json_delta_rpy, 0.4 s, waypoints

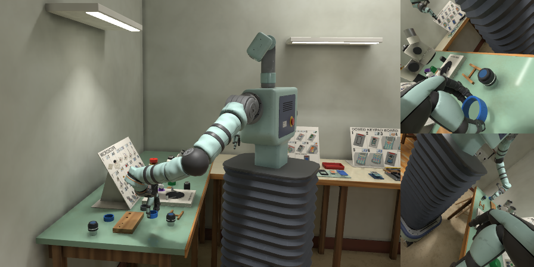R 305 -356 221, 0 0 -100, -17 99 0, 59, tips 12 -10 103, 12 88 104, 5 37 62. L 335 383 67, 1 0 -100, -15 99 0, 38, tips 13 -12 105, 20 -62 105, 5 -62 105. Base. Camera -495 1409 631, 50 -85 -17, -86 -51 2

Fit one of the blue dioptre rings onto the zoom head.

{"right": {"position": {"x": -0.4, "y": -0.1, "z": 0.3}, "thumb": {"thumb_x": 0.1, "thumb_y": -0.1, "thumb_z": 0.0}, "index": {"index_x": 0.0, "index_y": 0.8, "index_z": -0.4}, "middle": {"middle_x": 0.1, "middle_y": 0.6, "middle_z": 0.8}}, "left": {"position": {"x": 2.3, "y": -50.7, "z": 85.8}, "rotation": {"roll": 4.5, "pitch": -4.8, "yaw": -12.6}, "grip": 0.28, "thumb": {"thumb_x": -0.2, "thumb_y": -14.5, "thumb_z": -2.1}, "index": {"index_x": 0.0, "index_y": 8.0, "index_z": -1.0}, "middle": {"middle_x": 0.0, "middle_y": 5.2, "middle_z": -1.7}}}
